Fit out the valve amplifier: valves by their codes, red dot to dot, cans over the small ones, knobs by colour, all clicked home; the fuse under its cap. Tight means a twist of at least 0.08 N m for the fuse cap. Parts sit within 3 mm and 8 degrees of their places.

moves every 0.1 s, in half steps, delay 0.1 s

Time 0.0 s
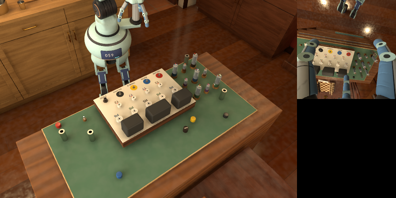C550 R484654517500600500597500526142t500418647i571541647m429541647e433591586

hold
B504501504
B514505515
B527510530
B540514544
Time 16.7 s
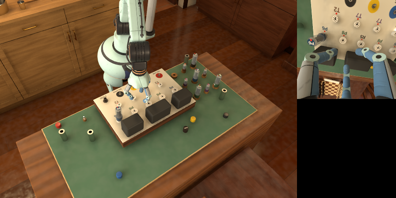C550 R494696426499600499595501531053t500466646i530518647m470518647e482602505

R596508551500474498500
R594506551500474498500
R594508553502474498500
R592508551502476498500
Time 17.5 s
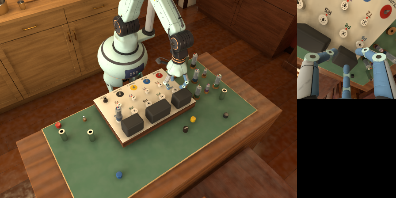C550 R536699449499600499576501565053t500466646i530518647m470518647e492600514

R592506549502474498500
R592508549500476498500
R594510551500476500500
R594508553502474500500
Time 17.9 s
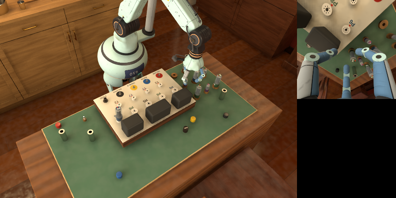C550 R556701460499600499563501578053t500466646i530518647m470518647e499602515

R592508551502474498500
R594508551500476498500
R594508551500476498500
R592508551502476498500
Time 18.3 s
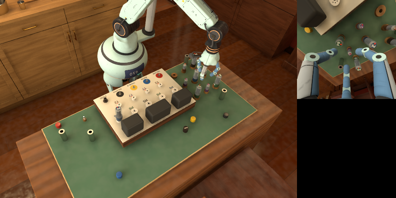C550 R577703471499600499547501589053t500466646i530518647m470518647e510606515

R592512551502474498500
R586520546500476500500
R571528537500480498500
R544530525500488498500
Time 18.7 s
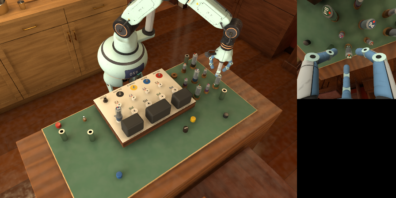C550 R597706482499600500530501596053t500466646i530518647m470518647e522614516

R519526511
R506514504
hold
hold
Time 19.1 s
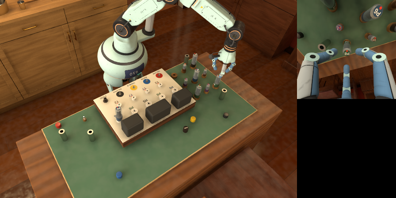C550 R601710484499600500526501596053t500466646i530518647m470518647e527617517

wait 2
R500526500t500511500i490494500m510494500
R500550500
R500548500t500512500i489494500m511494500
R498534500t500503499i495497498m505497498
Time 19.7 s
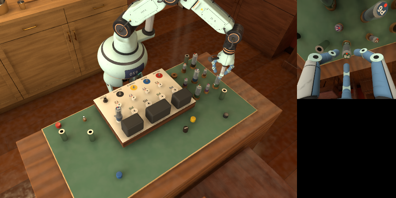C550 R601716484499600500526500596038t500474646i524514647m476514647e528619516

R498518500t500515494i481489490m519489490
Rt500504499i495497498m505497498
Rt500517493i479488489m521488489
Rt500528483i466480474m534480474
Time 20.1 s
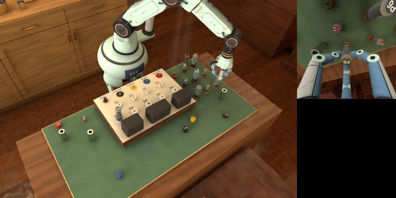C550 R601720484500600500526501596025t500480646i518510645m482510645e529620515

Rt500534477i460477464m540477464
R500496500i461478465m539478465
R498476500502502500500t500532478
R494452498500506500500i461477465
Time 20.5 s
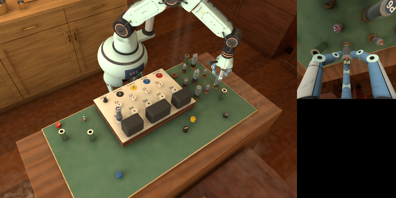C550 R601720484500600500527500596022t500481645i517510645m483510645e529620515

R473434488500514500500
R452426480500522500500
R432438471500526500500
R417450466500528500500
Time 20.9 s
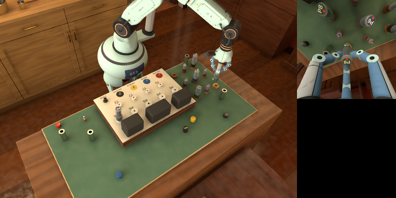C550 R594706481500600500538500592022t500482645i517510645m483510645e522614517

R409460463500528502500
R409466461500528502500
R411472461500526502500
R409474459500526502500
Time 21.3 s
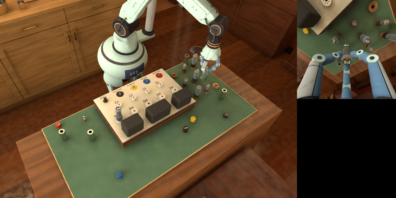C550 R574697473500600500557500582022t500482645i517510645m483510645e508605518

R406478457500526502500
R408480455500526502500
R408482455500528500500
R410486455500526500500
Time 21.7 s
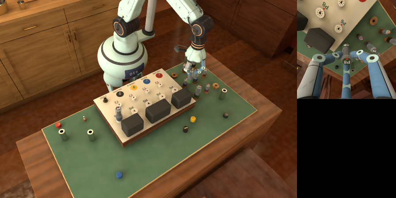C550 R553693464500600500572500569022t500482645i517510645m483510645e497599520

R408490451498526502500
R410494451498526502500
R410498453500526502500
R410498449500528502500
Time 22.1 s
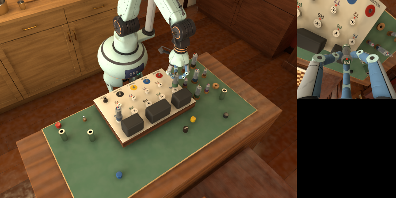C550 R533691453500600500585500553022t500482645i517510645m483510645e489597521

R410502447500528502500
R412506447500526502500
R412510447498526502500
R414514446498526502500
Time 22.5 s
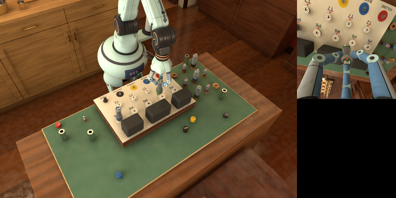C550 R513691441500600501594500534022t500482645i517510645m483510645e485597517

R416516446498526502500
R416518444498526502500
R424522450500524500500
R435524457500522500500t500531479m539479465
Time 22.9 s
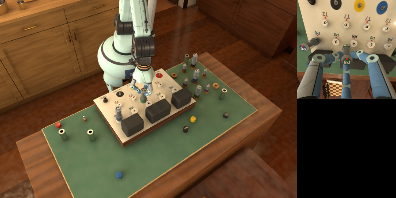C550 R495695430500600500599500515022t500482645i517510645m483510645e482600510

R454522469
R475520484498504502500
R492512495
hold
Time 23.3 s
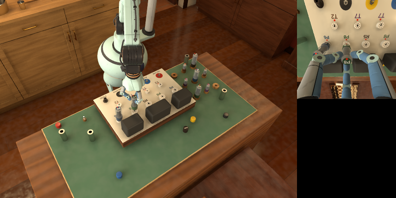C550 R486700424500600500600500507022t500482645i517510645m484510645e480603503

R500500500
hold
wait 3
R502508502500502500500
R502516502
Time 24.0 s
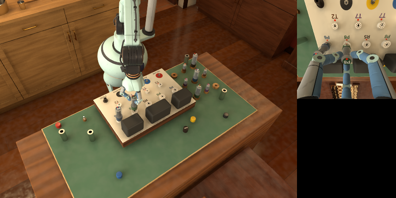C550 R486700424499600500600501507022t500482645i517510645m484510645e480603503

R500522502
R500524502
R500526500
R500530500
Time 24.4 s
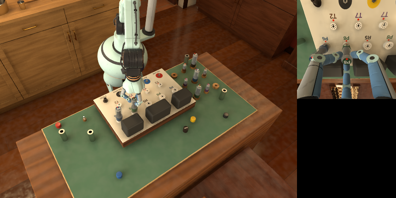C550 R486704424499600500600501506022t500482645i517510645m484510645e480604502

R498530500
R498528498m538477466
R500526500
hold
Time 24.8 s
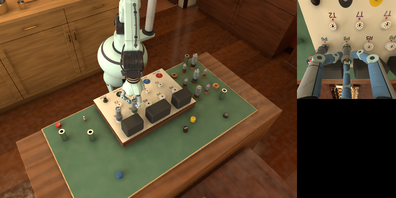C550 R486706424499600499600501506022t500482644i517510644m484510644e480604501

hold
R500510502
R500498502
R500496500
